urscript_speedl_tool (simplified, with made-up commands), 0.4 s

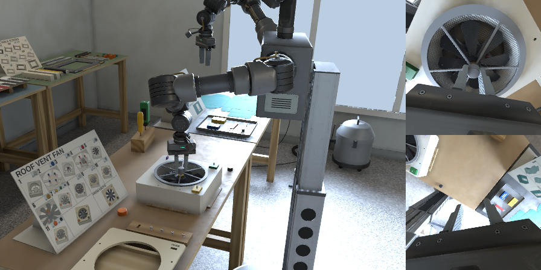R 23 422 1976, 0 100 0, -48 0 88, 48. L -65 770 1525, 0 100 0, -98 0 -20, 24. Base. Camera 878, 1 38 93, 100 -3 0

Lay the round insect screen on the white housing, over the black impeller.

right: speedl(in_tool([0.000, 0.000, 0.000, 0.00, 0.00, 0.00]), a=5)
right: rq_move(144)
left: speedl(in_tool([-0.001, 0.000, 0.010, 0.00, 0.00, 0.00]), a=5)
left: rq_move(255)
set_base([0.000, 0.000, 0.000])
